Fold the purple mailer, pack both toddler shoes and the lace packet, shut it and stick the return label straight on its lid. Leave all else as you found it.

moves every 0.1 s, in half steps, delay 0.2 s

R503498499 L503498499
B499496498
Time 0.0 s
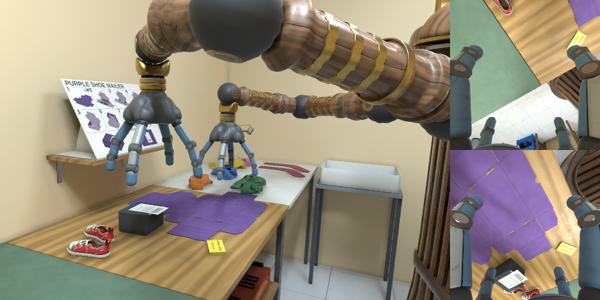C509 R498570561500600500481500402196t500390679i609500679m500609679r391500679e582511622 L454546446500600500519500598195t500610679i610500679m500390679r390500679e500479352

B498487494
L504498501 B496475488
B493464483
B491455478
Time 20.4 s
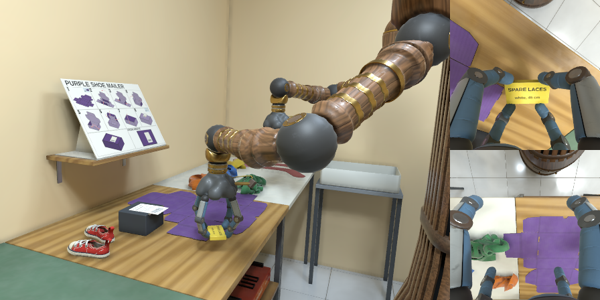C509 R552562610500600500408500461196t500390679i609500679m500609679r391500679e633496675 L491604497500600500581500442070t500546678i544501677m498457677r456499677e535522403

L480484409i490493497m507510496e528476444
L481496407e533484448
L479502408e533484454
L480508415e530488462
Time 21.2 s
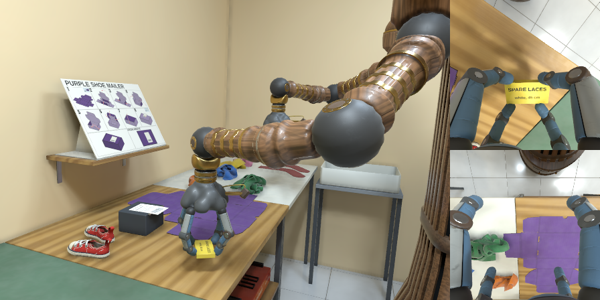C509 R552562609500600500408500461196t500390679i609500679m500609679r391500679e633496675 L484606465500600500581500442070t500546678i544501677m499457677r457499677e547517384

L502538501
L504526501t500495498i492496497m504508497r507504498
L502512501t500498499i497498499m502503499r502502499
L502502501t500501500i501500500m500499500r499500500
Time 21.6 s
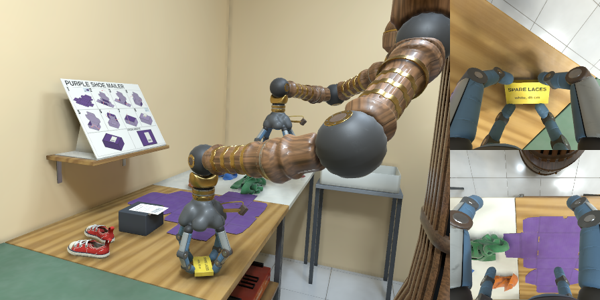C509 R551562609500600500408500461196t500390679i609500679m500609679r391500679e633496675 L483615464500600500581500442070t500546678i544501677m498457677r457500676e548520386

Lt500501500i501500500m500499500r499500500
Lt500502500i502499500m501498500r498501500
Lt500503500i503499500m501498500r498501500
Lt500504500i504499500m501497500r497501500
Lm501496500r497501500
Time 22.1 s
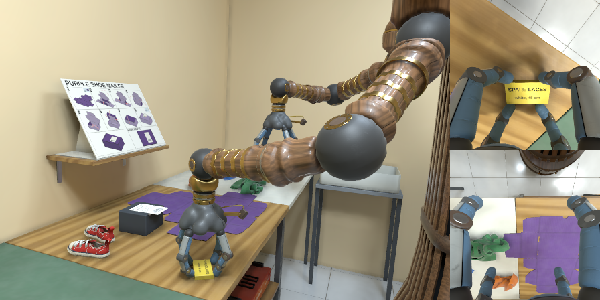C509 R552562609500600500408500461196t500390679i609500679m500609679r391500679e633496675 L484617464500600500581500442074t500548677i546502677m497455677r454498676e548521386

Lt500503500i503499500
Lt500502501i501500500m501497500r499500500
Lt500502501m500499500
Lm500501500
L502496501i499500500
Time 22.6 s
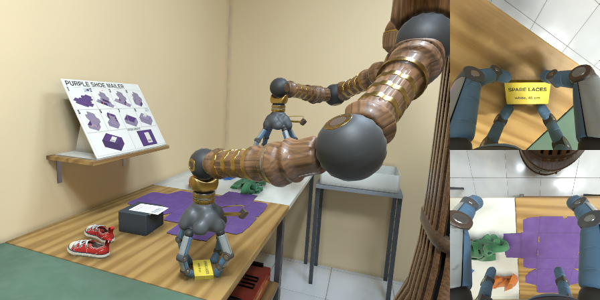C509 R552562609500600500408500461196t500390679i609500679m500609679r391500679e633496675 L484617464500600500581500442082t500552678i549501677m499450677r451499677e549521386

L502476501
L501452504t500500501i501500501m500498501r499500501e487476494
L497438522i503499501m501496501r497500501
L495434545i504499502m501496502r496501502
L493434559t500501500m501497501
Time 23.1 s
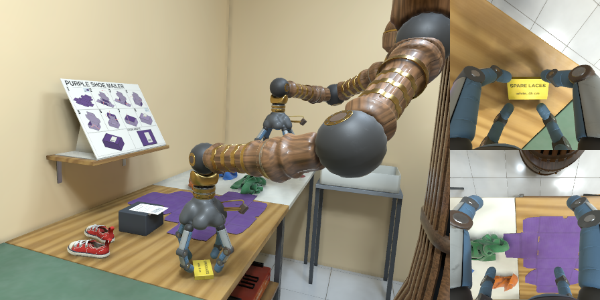C509 R552562609500600500408500461196t500390679i609500679m500609679r391500679e633496675 L483612465500600500581500442082t500553678i549501677m499451677r451499677e548519385

L491436569i503499501m501498501
L491436571e447478545
L491436571r499500500e446474547
L491434569e447474550
